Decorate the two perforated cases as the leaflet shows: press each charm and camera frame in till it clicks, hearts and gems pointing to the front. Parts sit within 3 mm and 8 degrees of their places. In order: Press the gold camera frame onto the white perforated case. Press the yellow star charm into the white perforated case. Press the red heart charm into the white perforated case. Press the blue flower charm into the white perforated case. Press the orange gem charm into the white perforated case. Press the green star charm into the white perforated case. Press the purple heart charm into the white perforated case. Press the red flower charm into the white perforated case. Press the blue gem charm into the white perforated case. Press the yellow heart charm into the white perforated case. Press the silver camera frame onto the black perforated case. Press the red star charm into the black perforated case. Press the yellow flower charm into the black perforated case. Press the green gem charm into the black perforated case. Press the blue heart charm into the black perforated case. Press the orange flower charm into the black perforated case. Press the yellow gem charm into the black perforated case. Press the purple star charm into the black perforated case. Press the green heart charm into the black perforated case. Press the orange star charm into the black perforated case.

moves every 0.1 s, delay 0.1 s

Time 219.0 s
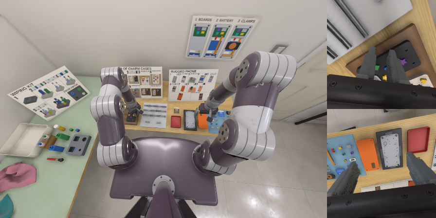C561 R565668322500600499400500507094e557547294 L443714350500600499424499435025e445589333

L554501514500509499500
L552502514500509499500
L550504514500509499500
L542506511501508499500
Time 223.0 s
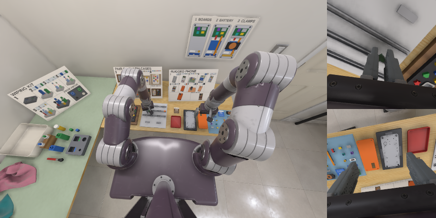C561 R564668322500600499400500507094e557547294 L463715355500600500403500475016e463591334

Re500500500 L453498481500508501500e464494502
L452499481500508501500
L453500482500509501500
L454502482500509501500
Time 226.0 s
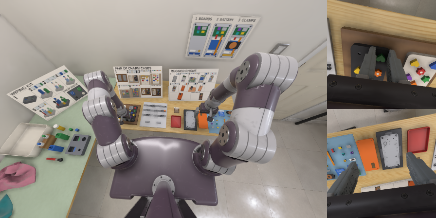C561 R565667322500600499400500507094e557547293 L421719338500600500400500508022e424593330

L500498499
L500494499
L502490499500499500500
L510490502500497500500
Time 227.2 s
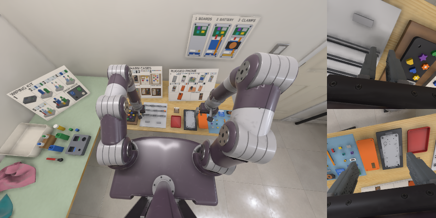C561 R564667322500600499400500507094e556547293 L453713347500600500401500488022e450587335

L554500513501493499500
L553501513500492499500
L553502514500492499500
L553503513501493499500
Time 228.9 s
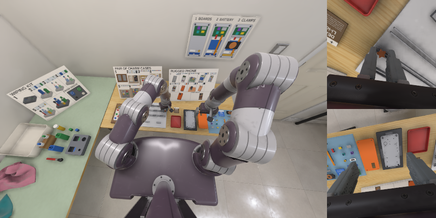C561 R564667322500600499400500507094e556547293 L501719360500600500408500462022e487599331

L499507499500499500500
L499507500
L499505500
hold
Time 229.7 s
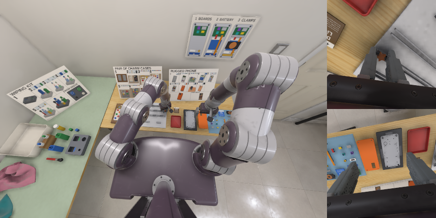C561 R564667322500600499400500507094e556547293 L501722360500600500408500461017e487603331

hold
L499498499
L499494499
L498489498
L490487496500501500500
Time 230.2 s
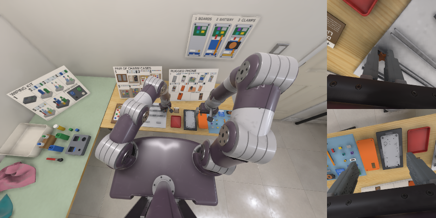C561 R564667322500600499400500507094e556547293 L501721360500600500408500461017e487602331

L479487493500502500500
L468489490500503500500
L459491486500503500500
L452493484500503500500
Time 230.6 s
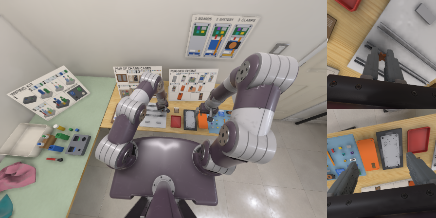C561 R564667322500600499400500507094e556547293 L492716358500600501407500464017e482594331

L448494483499503501500
L446496482499502501500
L446498482500502501500
L446499482500503501500
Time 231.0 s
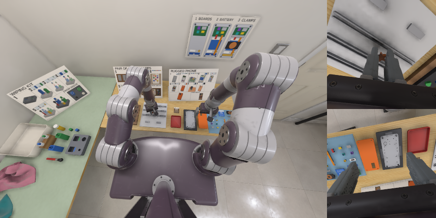C561 R564667322500600499400500507094e556547293 L471713351501600500405501468017e467588333

L447500482499503500500
L448501483499503500500
Re500500502 L450502484500503500500e457503489
Re500500503 L458503486500502500500e463505485
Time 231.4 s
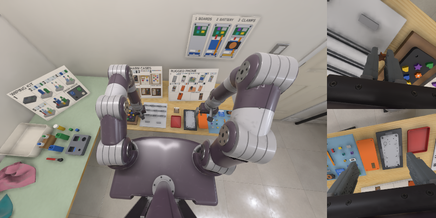C561 R565667322500600499400500507094e557547293 L448713343500600500404500472017e449587334

Re500500502 L467503490500502500500e472505486
Re500500502 L476503494499502500500e480506490
Re500500502 L485504497499502500500e487506493
L492502500500501500500e493504496
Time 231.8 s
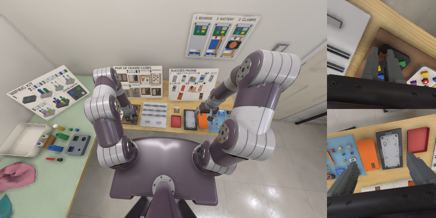C561 R565666322500600499400500507094e557546294 L434714338500600500403500476017e436588330

L497500500e497501498
Re500500502 L500500500e500501498
Re499502498 Le500500498
hold
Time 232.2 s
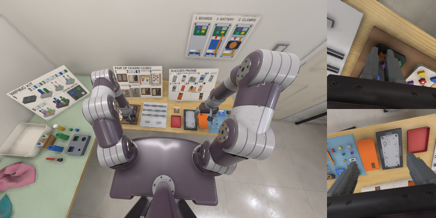C561 R565667322500600499400500507094e557546294 L431716338500600500403500476017e434589328

hold
Re500500499 L500502499e497501511
L500505499
L500507499
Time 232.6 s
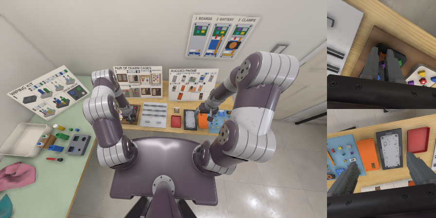C561 R565667322500600499400500507094e557547293 L431717338500600500403500476017e434590330

L500507499
L500506498
L500507498
hold
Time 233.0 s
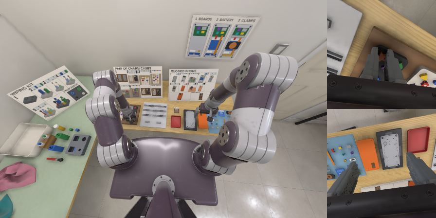C561 R564667322500600499400500507094e556547293 L431719338500600500403500476017e433593331

hold
hold
L500503499
L500500499500500500510
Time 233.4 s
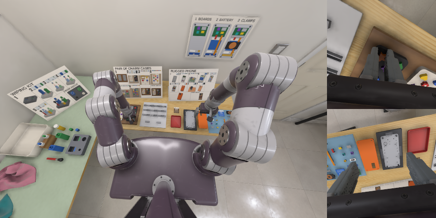C561 R564667322500600499400500507094e556547294 L431719339500600500403500476017e433593332

L500499499500500500506
hold
hold
L501498498
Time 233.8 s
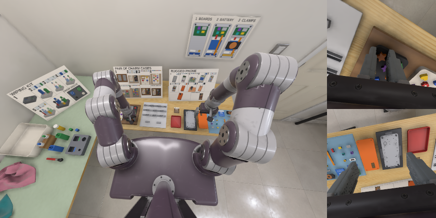C561 R565667322500600499400500507094e557547293 L431719338500600500403500476023e433592331

L500494499
L500489500500501500500
Re500500500 L498483500500504500500e501486491
L495478500500507500540e499481487
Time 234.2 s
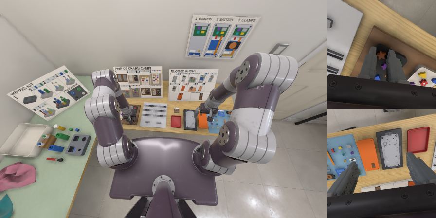C561 R565667322500600499400500507094e557547293 L431717338500600500403500477023e433590330

L488471501500509500540e494476486
L479467504500509500540
L471466507499509500535
L466465508499509500500
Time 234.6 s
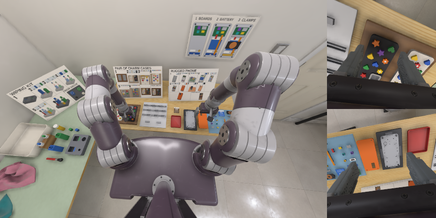C561 R565667322500600499400500507094e556546293 L426705339500600500401500489068e431579324

L469468507500509500500
L476473504500508500500
L485478502499507500500
L493484501500505500500
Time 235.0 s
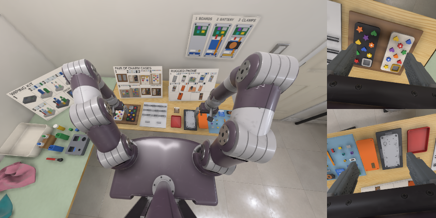C561 R565667322500600499400500507094e557546293 L414691342501600500400501502094e425569318

L498491501500503501500
hold
L500499499
hold
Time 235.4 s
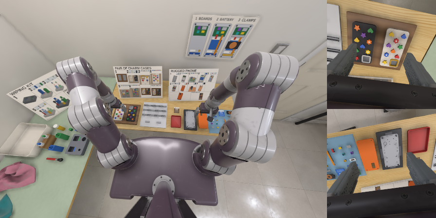C561 R565667322500600499400500507094e557546293 L411687343500600500400500508094e425567316

hold
hold
hold
hold
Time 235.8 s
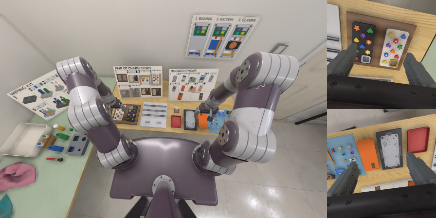C561 R565667322500600499400500507094e557546293 L411687343500600500400500508094e425567316

hold
hold
hold
hold
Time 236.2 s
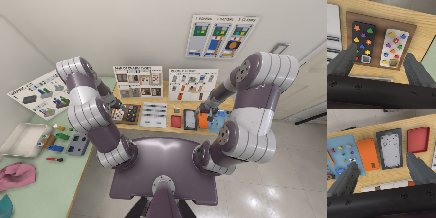C561 R565667322500600499400500507094e557546293 L411687343500600500400500508094e425567316

done
